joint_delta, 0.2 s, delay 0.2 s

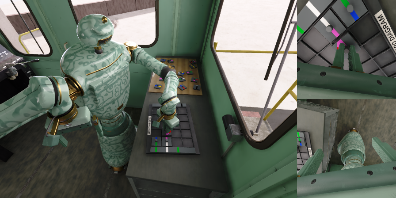R joints 153 74 -107 122 -115 141 -144, 363 -340 251, 0 1 -100, -64 -77 -1, 110. L joints 89 0 -71 73 117 -129 2, 534 -37 48, 0 -1 -100, -93 38 0, 11. Torso joints 238. Base. Camera 707 -410 662, -43 58 -69, 83 56 -5

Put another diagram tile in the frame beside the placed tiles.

R500500500500500500500500 L487499498495483508491489 B500500500
